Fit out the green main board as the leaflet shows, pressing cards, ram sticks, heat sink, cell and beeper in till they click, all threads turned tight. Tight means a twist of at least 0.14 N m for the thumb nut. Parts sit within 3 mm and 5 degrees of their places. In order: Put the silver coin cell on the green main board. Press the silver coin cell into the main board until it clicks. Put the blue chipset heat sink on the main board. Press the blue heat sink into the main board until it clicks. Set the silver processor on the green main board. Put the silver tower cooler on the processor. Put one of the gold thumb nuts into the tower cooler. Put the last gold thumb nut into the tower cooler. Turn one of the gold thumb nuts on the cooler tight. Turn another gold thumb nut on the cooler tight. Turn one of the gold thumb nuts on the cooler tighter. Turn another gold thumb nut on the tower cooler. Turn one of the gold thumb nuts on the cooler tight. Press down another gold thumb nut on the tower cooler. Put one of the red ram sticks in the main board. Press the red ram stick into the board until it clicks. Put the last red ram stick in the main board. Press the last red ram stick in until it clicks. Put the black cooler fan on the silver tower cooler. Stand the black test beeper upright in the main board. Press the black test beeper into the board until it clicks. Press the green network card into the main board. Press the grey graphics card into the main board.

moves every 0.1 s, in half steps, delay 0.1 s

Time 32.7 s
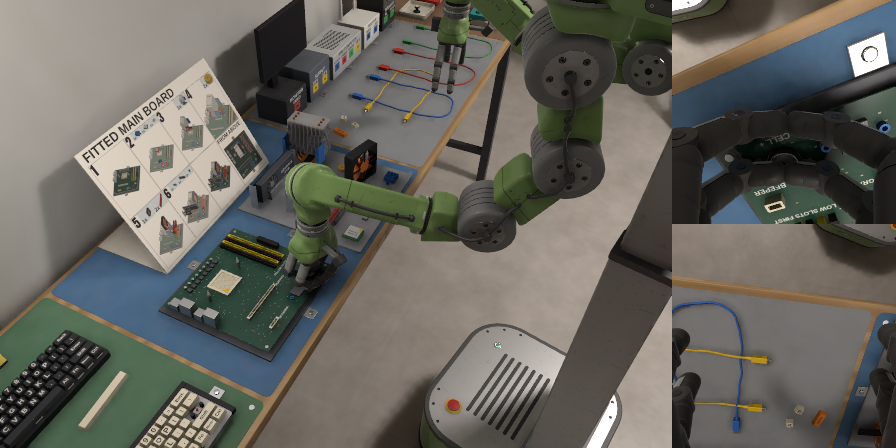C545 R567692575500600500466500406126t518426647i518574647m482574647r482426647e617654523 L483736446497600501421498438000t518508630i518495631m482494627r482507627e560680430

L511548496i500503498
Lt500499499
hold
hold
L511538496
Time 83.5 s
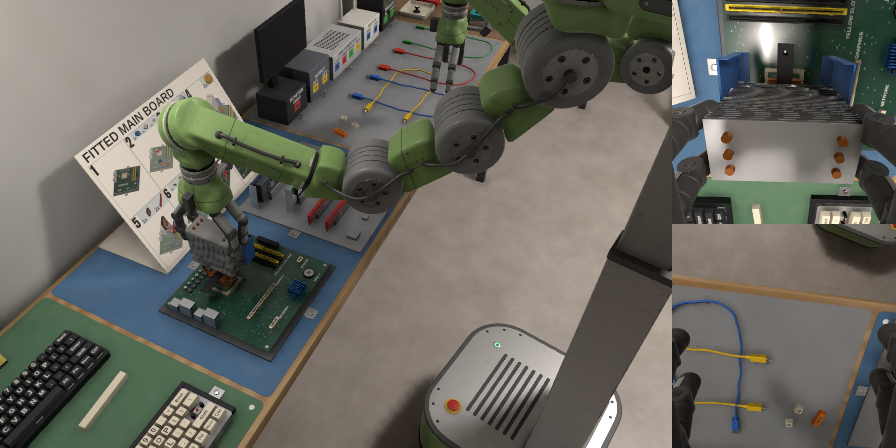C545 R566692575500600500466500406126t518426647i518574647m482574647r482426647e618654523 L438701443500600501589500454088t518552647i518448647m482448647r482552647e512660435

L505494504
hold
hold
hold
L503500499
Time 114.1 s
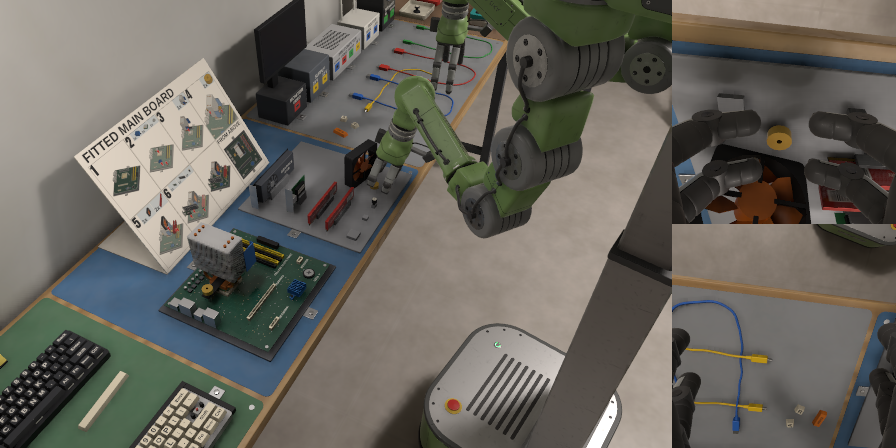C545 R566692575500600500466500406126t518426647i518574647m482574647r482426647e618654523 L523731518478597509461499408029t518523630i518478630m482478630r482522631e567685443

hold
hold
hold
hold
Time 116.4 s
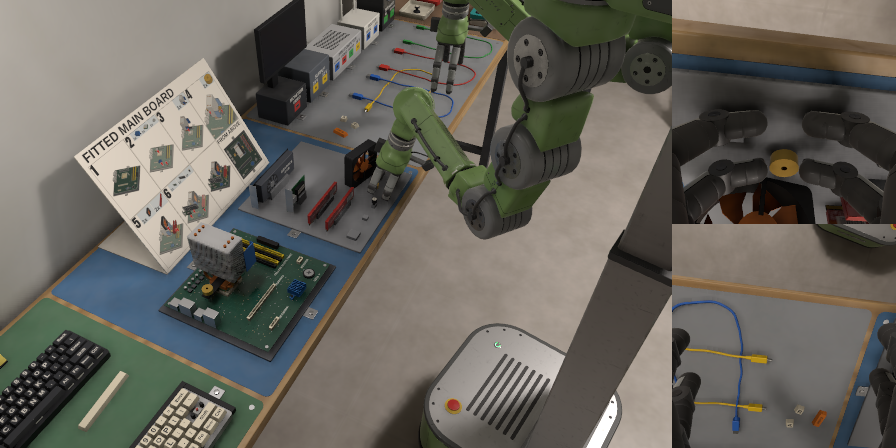C545 R566692575500600500466500406126t518426647i518574647m482574647r482426647e617654523 L523737518478597510461500408019t518518630i518483630m482482630r482518631e568685441

Lt500497500i500504501m500505500r500495500
Lt500497500i500504500m500501500r500499499
Lt500496500i500505500m500500499
Lt500496500i500505500m500500499
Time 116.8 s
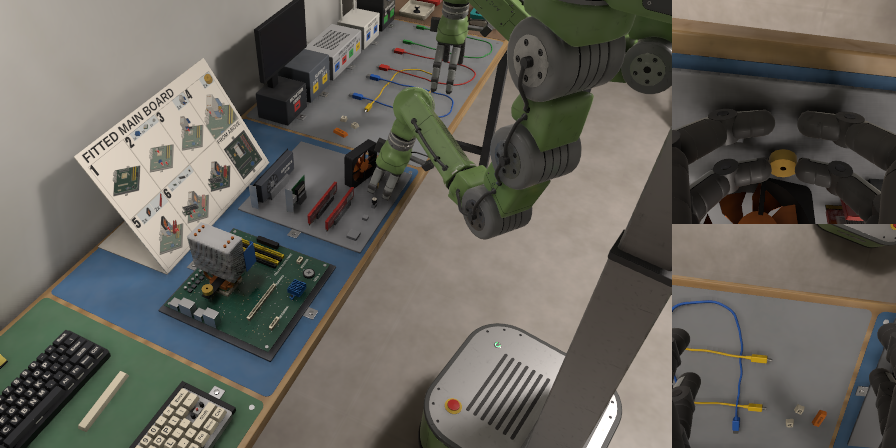C545 R566692575500600500466500406126t518426647i518574647m482574647r482426647e617654523 L523737518478597510461500408011t518514630i518487630m482484631r482516631e568686441

Lt500496500i500504500
Lt500496500i500504500
Lt500497500i500505500
Lt500497500
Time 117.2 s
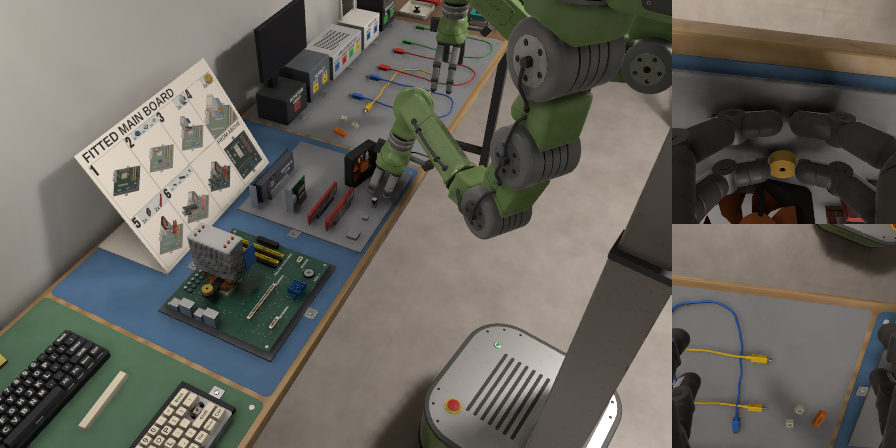C545 R566692575500600500466500406126t518426647i518574647m482574647r482426647e617654523 L523737518478597509461500408000t518509630i518493630m482483631r482516631e568685441

Lt500497500
Lt500496500
hold
Lt500500499i500503498m500503499r500497499
Lt500500498i500504498
L499498497t500499498i500505498m500505499r500496499
L499494497
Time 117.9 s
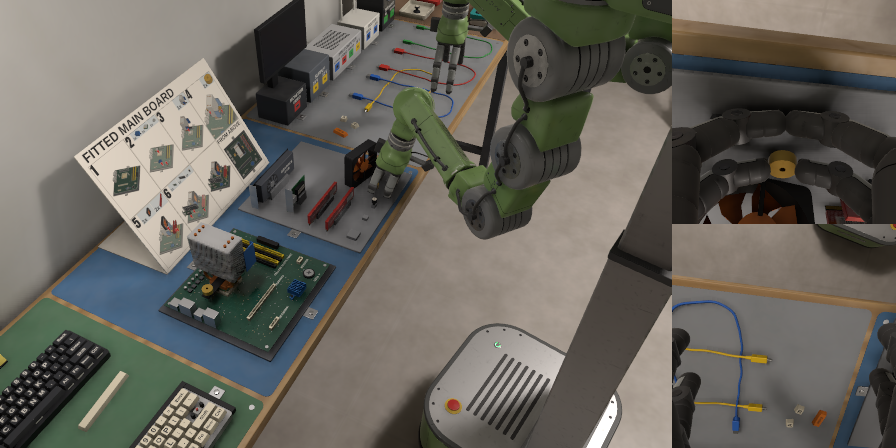C545 R566692575500600500466500406126t518426647i518574647m482574647r482426647e617654523 L523737518478597509461500408000t518508630i518494630m482484631r482516631e568685441

L500484500
L500470500m500504498
L503466499r500495498
L502472496
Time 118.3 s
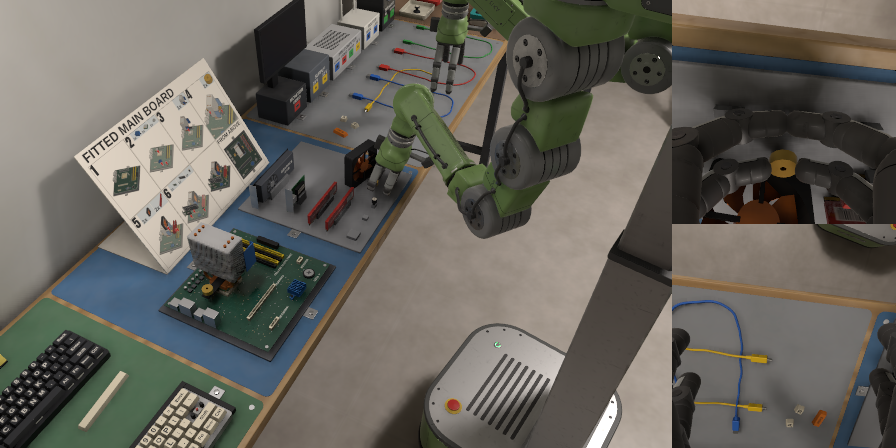C545 R566692575500600500466500406126t518426647i518574647m482574647r482426647e617654523 L523733518478597510461500408000t518508630i518495631m482484631r482516631e567685442

L501482498
L500490500
Lt500499499i500503498
hold
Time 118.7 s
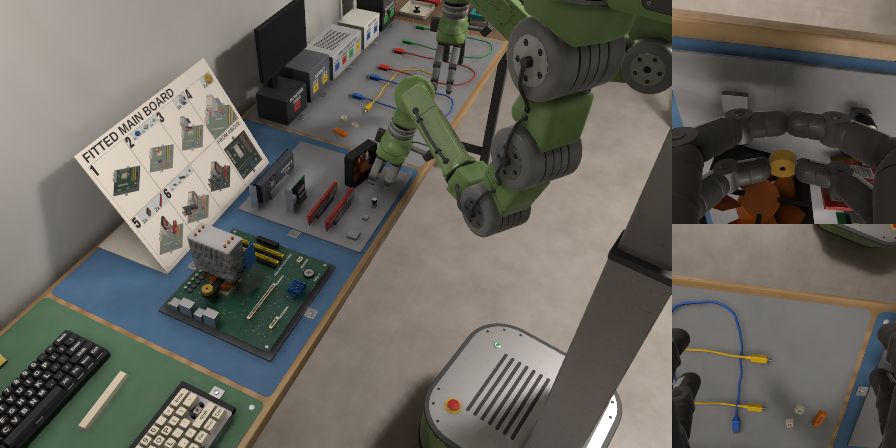C545 R566692575500600500466500406126t518426647i518574647m482574647r482426647e617654523 L523730518478597509461500408000t518508631i518495631m482484631r482516631e567685443

hold
L502490492502496501500
L500478482502488501500
L490466466502478501500
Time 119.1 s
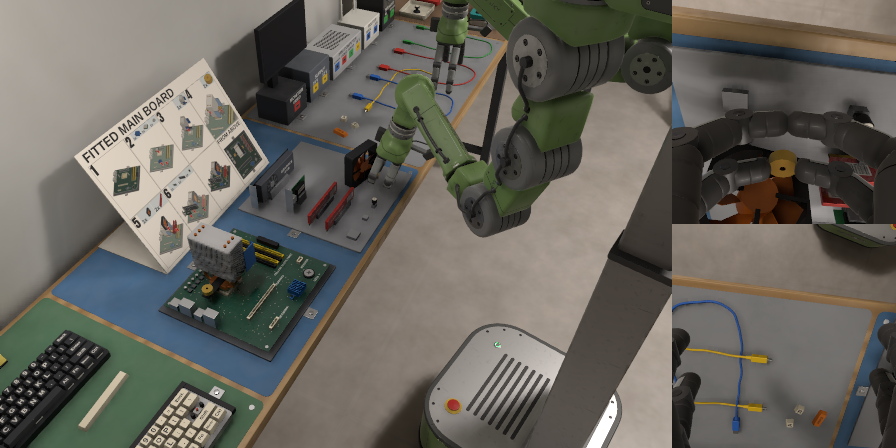C545 R566692575500600500466500406126t518426647i518574647m482574647r482426647e618654523 L523728516477597509464500407000t518508630i518495630m482484631r482516631e567685442

L476458453501468503500
L460460441501458503500
L443464433501452503500i500502499
L429472431500452504500
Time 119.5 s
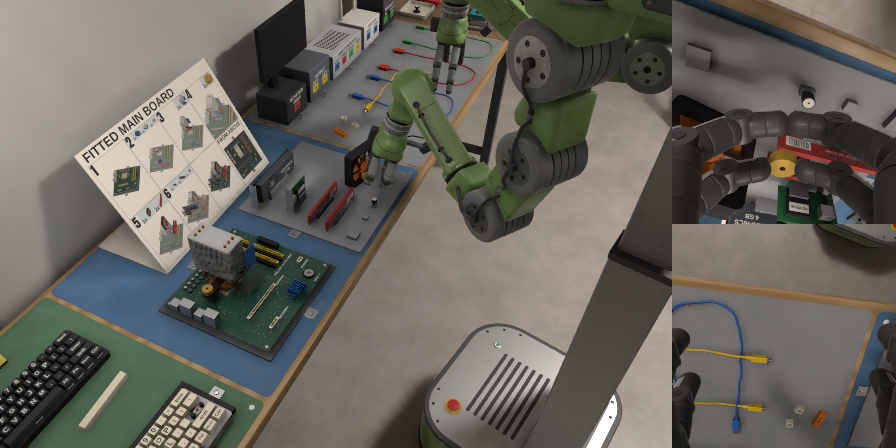C545 R566692575500600500466500406126t518426647i518574647m482574647r482426647e617654523 L513719503473596503497502400000t518508630i518495630m482484631r482516631e567685439

L421480429498452504500
L416486429498454504500
L416490431498456504500t500499499
L415492433497456505500
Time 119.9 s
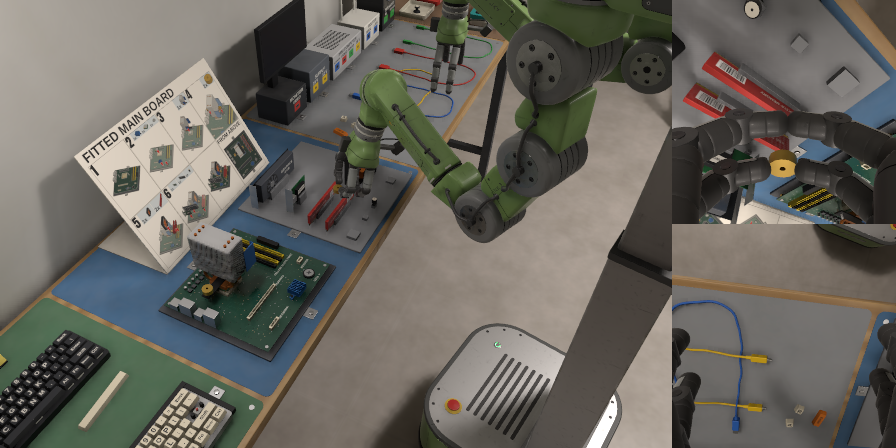C545 R566692575500600500466500406126t518426647i518574647m482574647r482426647e617654523 L497717490472596494526502403000t518508630i518495630m482484631r482516631e563684440

L414496434497456505500
L411500435498456504500
L410502437498458504500
L409504441497456505500
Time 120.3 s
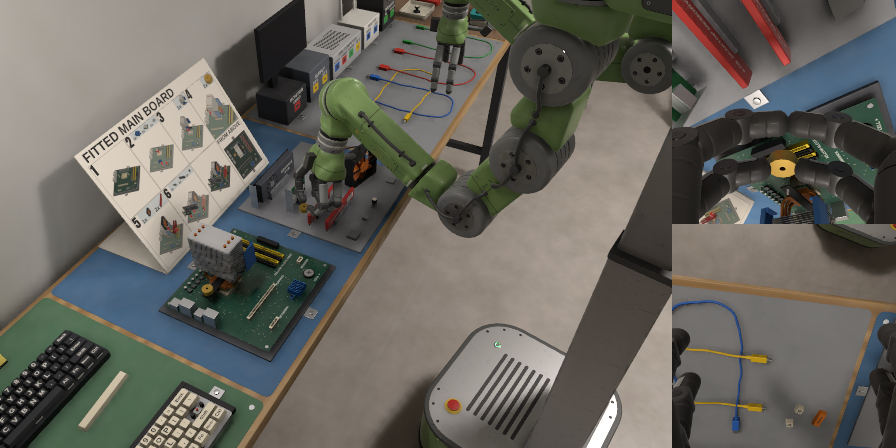C545 R566692575500600500466500406126t518426647i518574647m482574647r482426647e618654523 L476717474474595483558501419000t518508630i518495630m482484631r482516631e553682442

L410508444497456505500
L408510447498456504500
L412514452496458503500
L420516459496464503500
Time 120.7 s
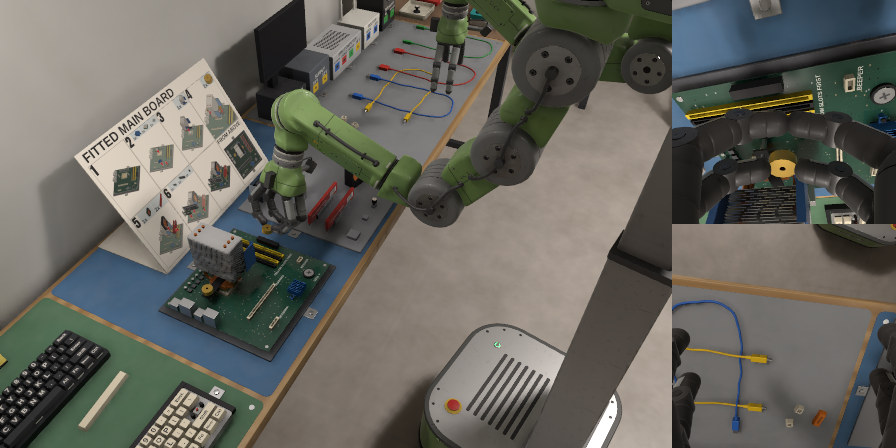C545 R566692575500600500466500406126t518426647i518574647m482574647r482426647e618654523 L456720463480594473581501441000t518508630i518495630m482484631r482516631e539677446

L431518469498472504500
L450520480500482504500
L468520489500490504500
L483518494499494502500
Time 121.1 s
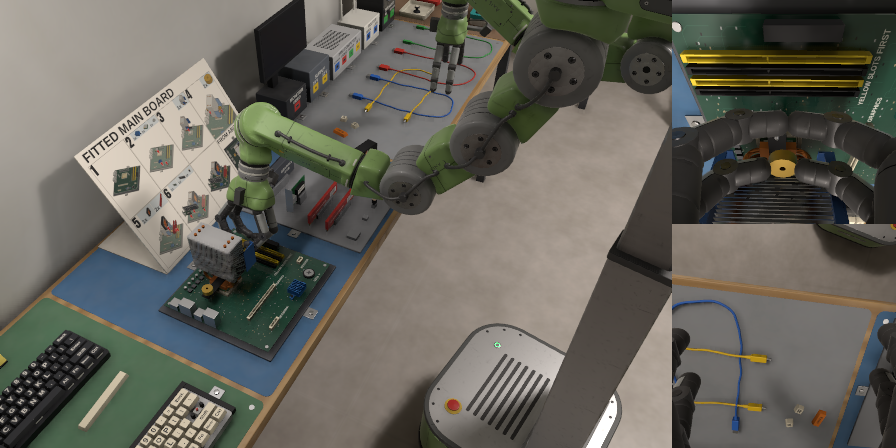C545 R566692575500600500466500406126t518426647i518574647m482574647r482426647e618654523 L446724459482594470588502452000t518508630i518495630m482484631r482516631e529672447

L495512497
hold
L502500501
hold
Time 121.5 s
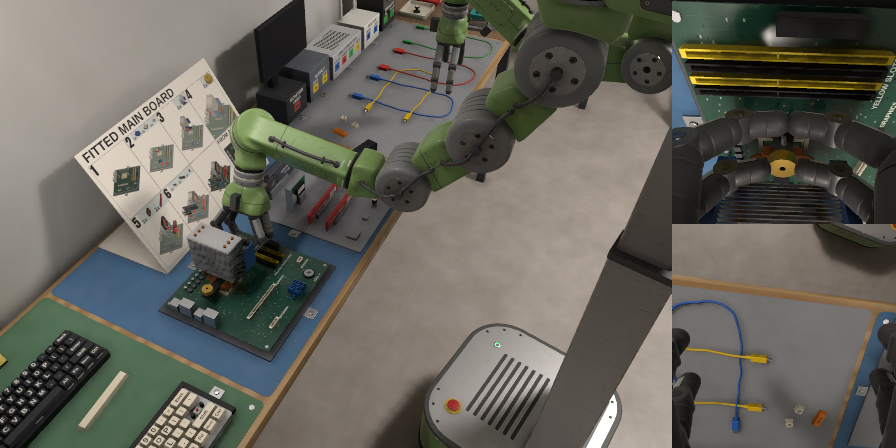C545 R566692575500600500466500406126t518426647i518574647m482574647r482426647e618654523 L446726459482594470588502453000t518508630i518495630m482484631r482516631e528671447

hold
L503498499
hold
hold
L504496500
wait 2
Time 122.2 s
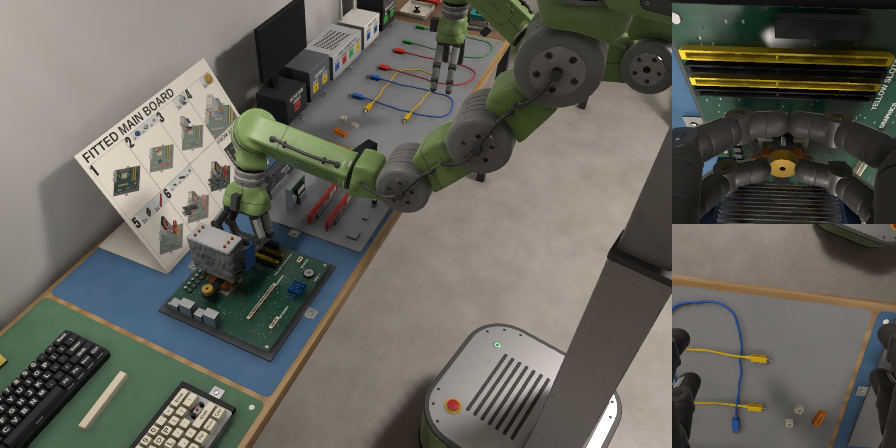C545 R566692575500600500466500406126t518426647i518574647m482574647r482426647e618654523 L446726459482594470588502453000t518508630i518495630m482484631r482516631e528671447

Lt500498499i500502498
hold
L503502499
L502510501
L502516501
L502516501
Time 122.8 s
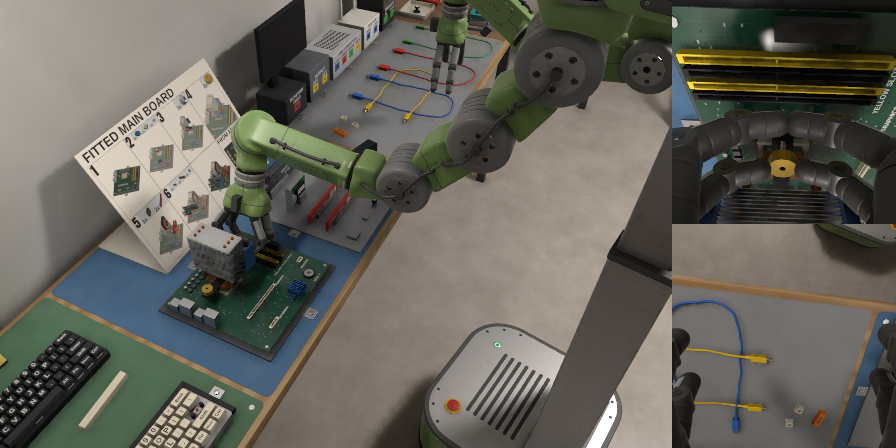C545 R566692575500600500466500406126t518426647i518574647m482574647r482426647e618654523 L446728459482594470588501453000t518508630i518495630m482484631r482516631e528671447

L503510499
Lr500496498
L501500498
hold
hold
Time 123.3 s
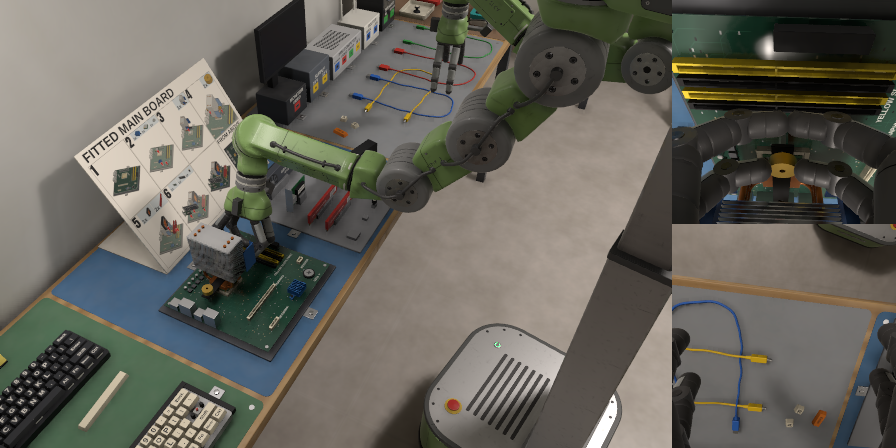C545 R566692575500600500466500406126t518426647i518574647m482574647r482426647e618654523 L446729460482594470588502453000t518508630i518495630m482484631r482515631e528671447

Lt500500499i500501499m500503498r500497498
Lt500506500i500493500m500500499r500501499
Lt500512501i500485501m500496500r500505500
Lt500513501i500484501m500494500r500506500
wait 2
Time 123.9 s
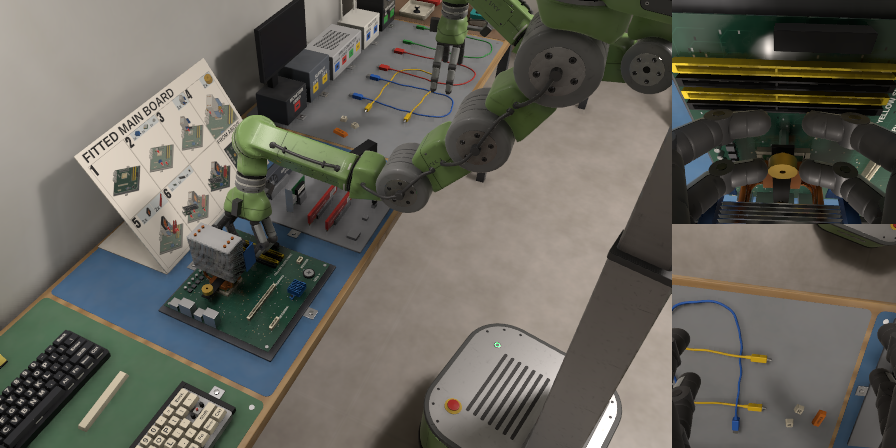C545 R566692575500600500466500406126t518426647i518574647m482574647r482426647e618654523 L446729459482594470588502453026t518522631i518479631m482479631r482521631e528671447

Lt500501500i500498500
hold
Lt500499500
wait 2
L503492499
L504486502
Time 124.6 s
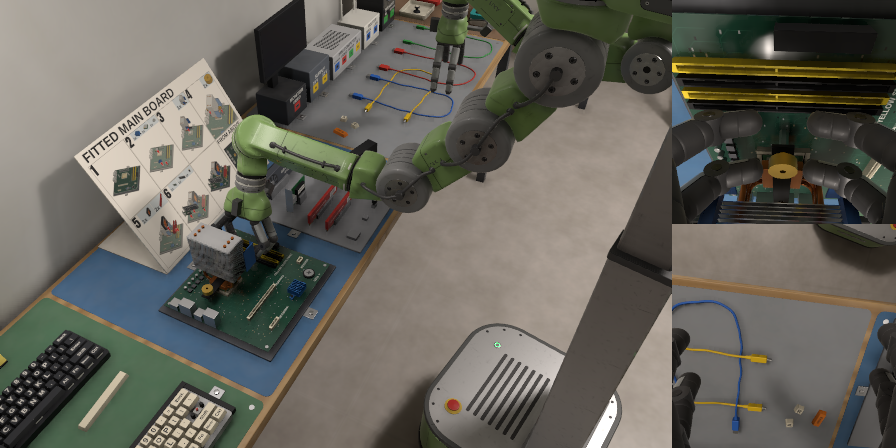C545 R566692575500600500466500406126t518426647i518574647m482574647r482426647e618654523 L446729459482594470588502453027t518521631i518478631m482478631r482521631e528671447

L508480511
L512476517
L514480518
L512488517
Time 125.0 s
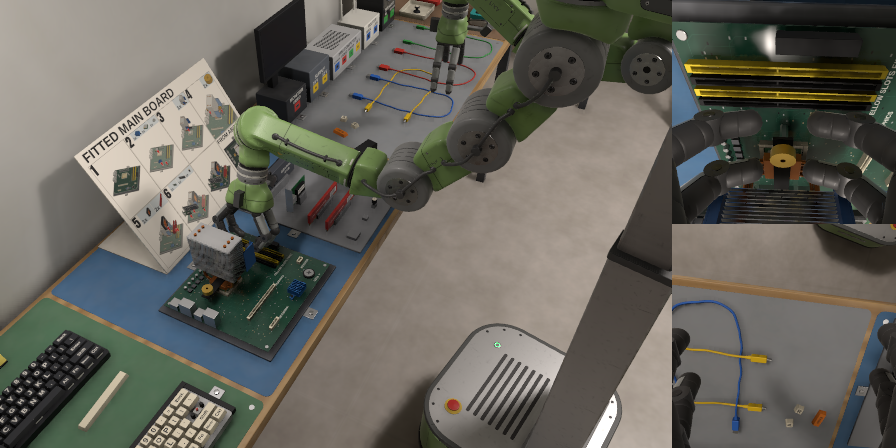C545 R566692575500600500466500406126t518426647i518574647m482574647r482426647e618654523 L448725462482594470588502453027t518521631i518478631m482478631r482521631e529671448

hold
L504498502
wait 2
Lt500504502i500497502m500497502r500504502
Lt500522510i500479511m500479511r500522511
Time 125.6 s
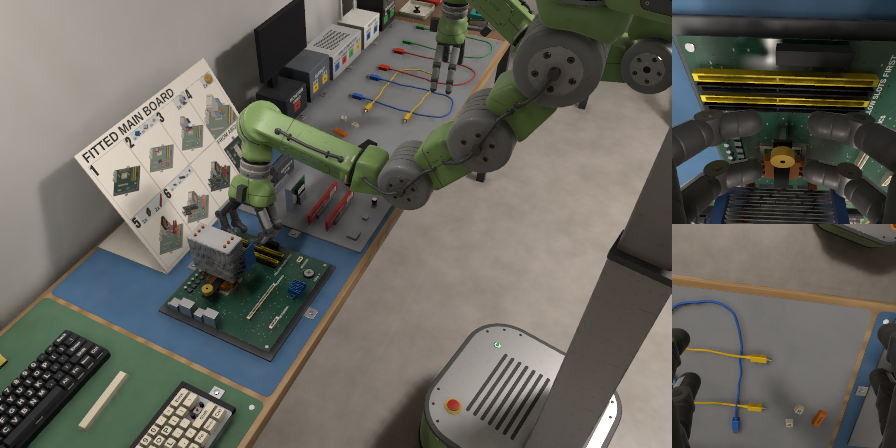C545 R566692575500600500466500406126t518426647i518574647m482574647r482426647e618654523 L449724464482594470588502453028t518522631i518478631m482478631r482522631e529671449

Lt500551509i500448511m500448511r500552511
Lt500564498i500430498m500430498r500570498
Lt500555488i500439487m500439487r500560487
Lt500531487
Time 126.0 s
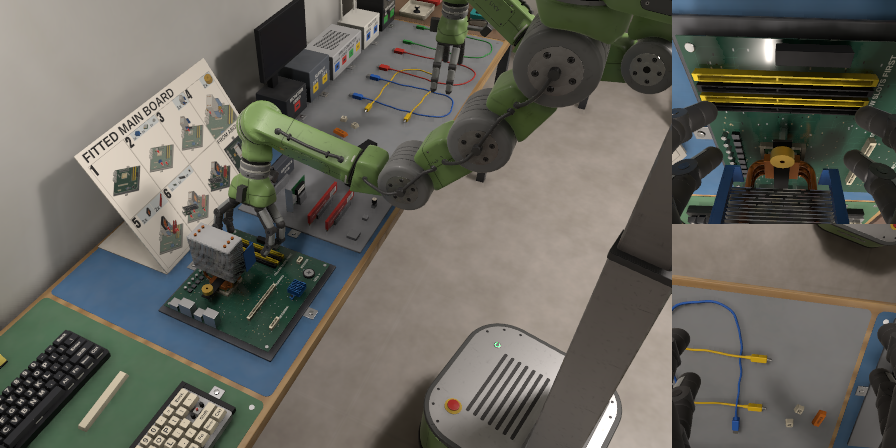C545 R566692575500600500466500406126t518426647i518574647m482574647r482426647e618654523 L449724464482594470588502453126t518579639i518421641m482421641r482579641e529671449

Lt500514491i500486491
hold
Lt500503498
L506494496500502500500t500501500i500501500m500501500
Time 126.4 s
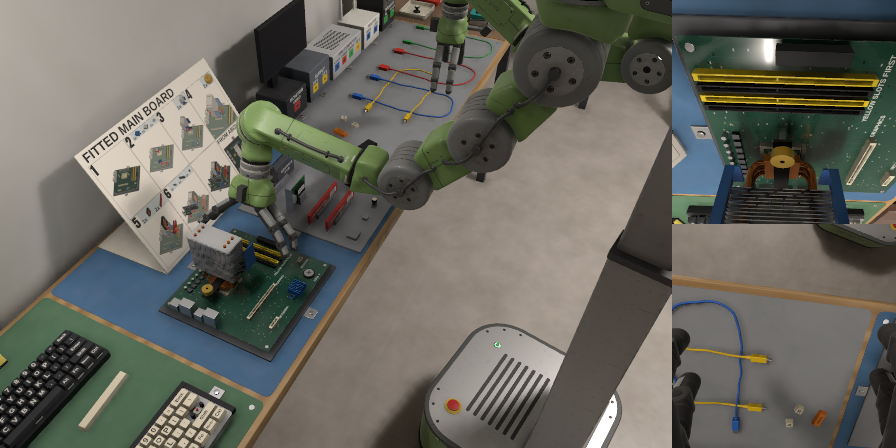C545 R566692575500600500466500406126t518426647i518574647m482574647r482426647e618654523 L449724464482594470588502453126t518599628i518398629m482398629r482601629e529671449

L515486492500504500500i500501500
L530472479501508498500t500498502i500501501m500502501r500498502
L545456466501514498500t500495504i500504503m500505504r500494505
L556442452500520496500t500496503i500503502m500504502r500495503
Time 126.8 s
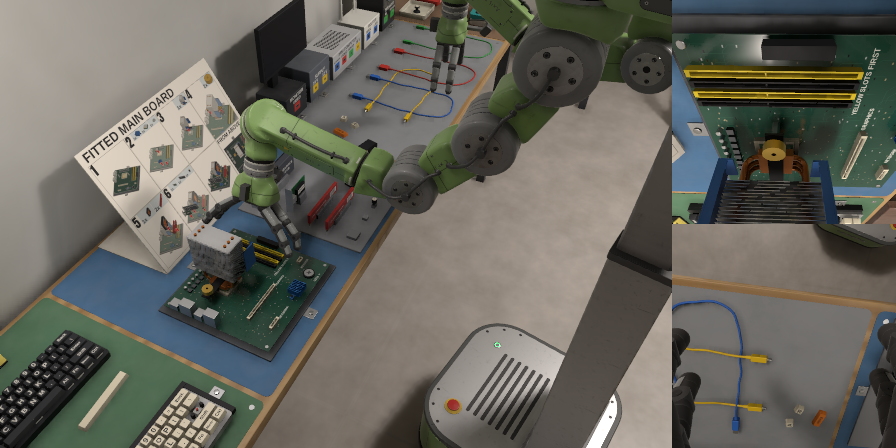C545 R566692575500600500466500406126t518426647i518574647m482574647r482426647e618654523 L453720461481594471586501449126t518599629i518400630m482400630r482601630e535675445

L560434440501528494500t500499501i500505504m500504503r500497502
L554432433499532493500t500498502i500501500m500501500r500501498
L546432427500536491500t500499500i500499499r500501499
L533436422498538490500t500496502i500503502m500505503r500496502
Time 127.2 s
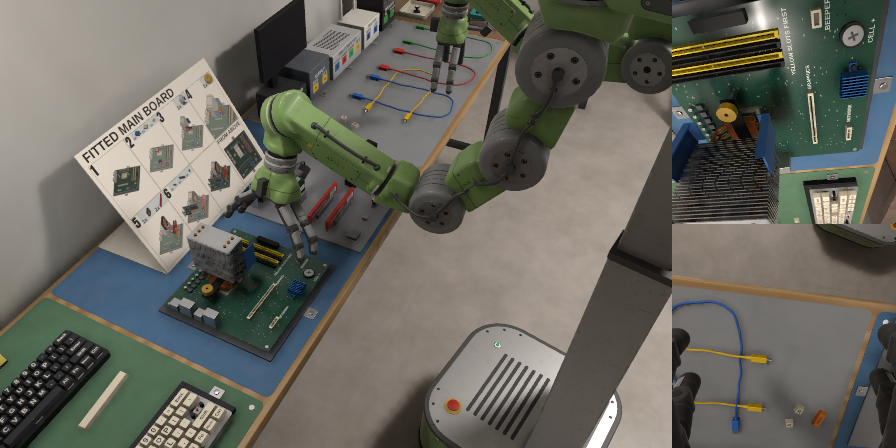C545 R566692575500600500466500406126t518426647i518574647m482574647r482426647e618654523 L465705446479595477570499429126t518595632i518404633m482404632r482597632e545678438

L520442421498538490500t500498502i500501500m500502501r500498501
L507450419498536490500t500497503i500505502m500505503r500495503
L495456418497536492500t500498503i500504502m500504503r500495503
L482464421497536492500t500496504i500505503m500505503r500495503
